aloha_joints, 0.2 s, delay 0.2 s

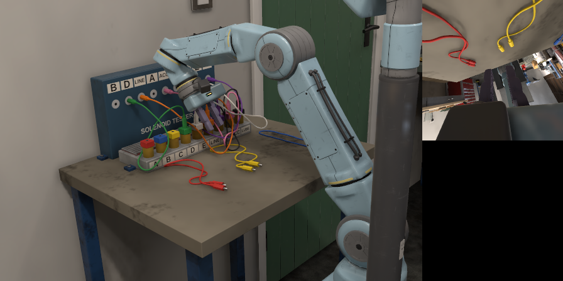R joints -6 25 -1 78 -56 139 -41, 489 30 110, -52 -10 -85, -8 -98 16, 22. Torso joints 296. Camera -374 836 504, 69 -64 -34, -70 -72 -5
[-0.106, 0.436, -0.020, 1.362, -0.981, 2.434, -0.723, 0.30, 0.296]

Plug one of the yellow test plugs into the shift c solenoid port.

[-0.063, 0.444, 0.047, 1.495, -1.035, 2.437, -1.051, 0.30, 0.296]
